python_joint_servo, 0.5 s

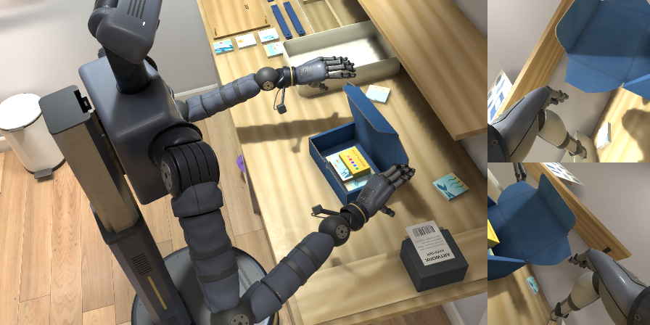R joints -17 43 2 115 -3 -7 22, 535 -339 925, 81 -8 -58, 56 42 72, 96, tips 15 -12 123, 21 101 126, 4 106 126, -13 107 122, -27 103 103. L joints 15 12 -19 99 20 -22 -29, 649 97 924, 81 -5 -58, -45 58 -68, 96, tips 15 12 123, 21 -105 125, 4 -106 125, -13 -107 122, -28 -104 102. Torso joints 701. Base. Camera -60 -965 2030, 21 63 -75, 88 -45 -13
right.servo_j([-0.292, 0.747, 0.035, 2.013, -0.051, -0.124, 0.378])
right.gripper.move(0.096)
right.move_thumb(0.015, -0.012, 0.123)
right.move_index(0.021, 0.101, 0.126)
right.move_middle(0.004, 0.106, 0.126)
right.move_ring(-0.013, 0.107, 0.122)
right.move_little(-0.027, 0.103, 0.103)
left.servo_j([0.255, 0.209, -0.338, 1.731, 0.347, -0.383, -0.512])
left.gripper.move(0.096)
left.move_thumb(0.015, 0.012, 0.123)
left.move_index(0.021, -0.105, 0.125)
left.move_middle(0.004, -0.106, 0.125)
left.move_ring(-0.013, -0.107, 0.122)
left.move_little(-0.028, -0.104, 0.102)
torso.move(0.701)
base.move(0.000, 0.000, 0.000)

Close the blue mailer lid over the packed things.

right.servo_j([-0.027, 0.860, -0.149, 1.800, -0.001, -0.105, 0.386])
right.move_index(0.021, 0.105, 0.124)
right.move_little(-0.028, 0.104, 0.102)
left.servo_j([0.254, 0.208, -0.338, 1.732, 0.346, -0.384, -0.512])
left.move_index(0.021, -0.106, 0.124)
left.move_little(-0.028, -0.105, 0.102)
